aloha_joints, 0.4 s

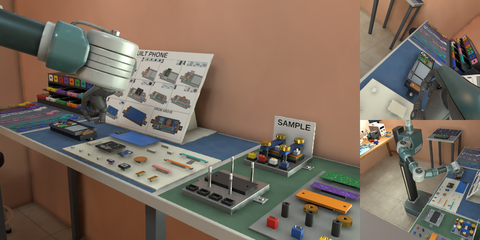R joints 68 35 -81 87 101 -58 -49, 526 4 58, -1 4 -100, -2 100 4, 12, tips 18 28 107, 18 65 108, 6 45 62, -10 42 56, -22 42 51. Torso joints 685. Base. Camera -48 -876 332, 72 65 -25, 68 -74 1
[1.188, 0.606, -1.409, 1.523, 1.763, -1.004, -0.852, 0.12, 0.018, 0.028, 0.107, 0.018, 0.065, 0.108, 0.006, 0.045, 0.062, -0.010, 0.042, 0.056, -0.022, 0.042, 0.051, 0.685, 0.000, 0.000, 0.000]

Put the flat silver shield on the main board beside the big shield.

[1.200, 0.335, -1.459, 1.407, 1.614, -0.897, -0.601, 0.00, 0.017, 0.033, 0.104, 0.019, 0.057, 0.105, 0.006, 0.045, 0.062, -0.010, 0.042, 0.057, -0.021, 0.041, 0.051, 0.686, 0.000, 0.000, 0.000]
